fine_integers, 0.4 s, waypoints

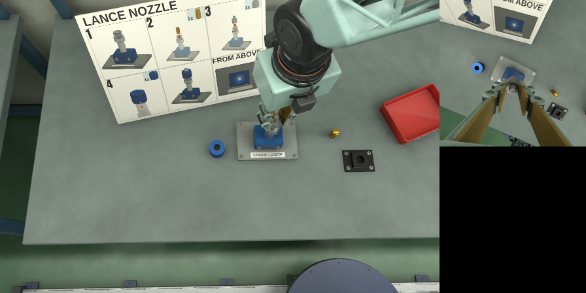R 564 338 164, 0 0 -100, 29 -96 0, 28. Camera 276 473 894, 30 -1 -96, -3 -100 0
56430,33815,16421,-31031,-4681,18,2848

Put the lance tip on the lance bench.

56326,33775,17668,-31022,-4682,4,2239
